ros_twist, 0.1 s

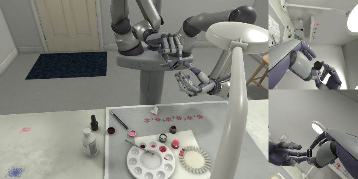R 550 34 1031, 77 29 -57, 47 35 81, 6, tips 16 30 137, 24 73 138, 5 32 79, -11 28 71. L 562 69 1005, -22 -75 62, -88 43 20, 46, tips 17 -20 137, 25 -82 138, 6 -83 138, -11 -31 88. Camera 1174 -88 1372, -80 -3 -60, -4 100 1

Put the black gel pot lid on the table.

right_twist: {linear: {x: 0.007, y: 0.002, z: -0.005}, angular: {x: 0.00, y: 0.00, z: 0.00}}
right_gripper: {position: 0.000}
right_thumb: {thumb_x: 0.000, thumb_y: 0.000, thumb_z: 0.000}
right_index: {index_x: 0.000, index_y: 0.000, index_z: 0.000}
right_middle: {middle_x: 0.000, middle_y: 0.000, middle_z: 0.000}
right_ring: {ring_x: 0.000, ring_y: 0.000, ring_z: 0.000}
left_twist: {linear: {x: 0.000, y: 0.000, z: 0.000}, angular: {x: 0.00, y: 0.00, z: 0.00}}
left_gripper: {position: 0.046}
left_thumb: {thumb_x: 0.000, thumb_y: 0.000, thumb_z: 0.000}
left_index: {index_x: 0.000, index_y: 0.000, index_z: 0.000}
left_middle: {middle_x: 0.000, middle_y: 0.000, middle_z: 0.000}
left_ring: {ring_x: 0.000, ring_y: 0.000, ring_z: 0.000}
